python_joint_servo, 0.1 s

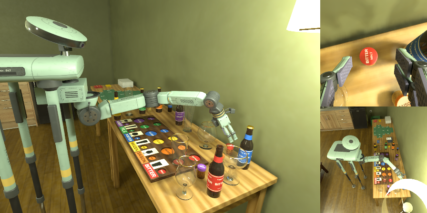R joints -11 97 85 63 109 77 -47, 953 -240 131, 52 -5 -85, -11 -99 0, 67. Torso joints 599. Base. Camera 310 -991 602, 29 90 -33, 95 -30 2
arm.servo_j([-0.198, 1.701, 1.476, 1.106, 1.895, 1.337, -0.825])
arm.gripper.move(0.067)
torso.move(0.599)
base.move(0.000, 0.000, 0.000)

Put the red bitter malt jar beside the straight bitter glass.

arm.servo_j([-0.150, 1.669, 1.494, 0.992, 1.912, 1.280, -0.766])
